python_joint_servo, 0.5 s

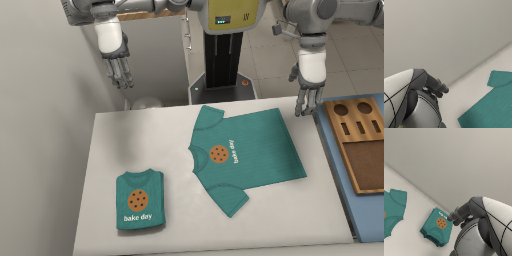R joints 56 90 -10 123 92 -97 49, 518 -399 419, 0 0 -100, 100 0 0, 104, tips 9 -10 133, 25 112 135, 7 113 135, -11 113 131. L joints 90 52 -57 115 70 -98 79, 640 92 350, 0 0 -100, -100 0 0, 104, tips 9 10 133, 25 -112 135, 6 -113 135, -11 -113 131. Torso joints 651. Base. Camera 1007 -203 938, -45 -3 -89, 9 99 -8
right.servo_j([0.970, 1.579, -0.168, 2.155, 1.605, -1.696, 0.854])
right.gripper.move(0.104)
right.move_thumb(0.009, -0.010, 0.133)
right.move_index(0.025, 0.112, 0.135)
right.move_middle(0.007, 0.113, 0.135)
right.move_ring(-0.011, 0.113, 0.131)
left.servo_j([1.577, 0.902, -0.989, 2.013, 1.225, -1.704, 1.377])
left.gripper.move(0.104)
left.move_thumb(0.009, 0.010, 0.133)
left.move_index(0.025, -0.112, 0.135)
left.move_middle(0.006, -0.113, 0.135)
left.move_ring(-0.011, -0.113, 0.131)
torso.move(0.651)
base.move(0.000, 0.000, 0.000)

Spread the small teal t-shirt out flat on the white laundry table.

right.servo_j([0.977, 1.550, -0.198, 2.184, 1.574, -1.693, 0.891])
right.gripper.move(0.089)
right.move_thumb(0.010, 0.000, 0.133)
right.move_index(0.025, 0.103, 0.135)
right.move_middle(0.007, 0.103, 0.135)
right.move_ring(-0.011, 0.103, 0.131)
left.servo_j([1.553, 0.919, -0.990, 2.047, 1.214, -1.698, 1.390])
left.gripper.move(0.089)
left.move_thumb(0.010, 0.000, 0.133)
left.move_index(0.025, -0.103, 0.135)
left.move_middle(0.006, -0.103, 0.135)
left.move_ring(-0.011, -0.103, 0.131)
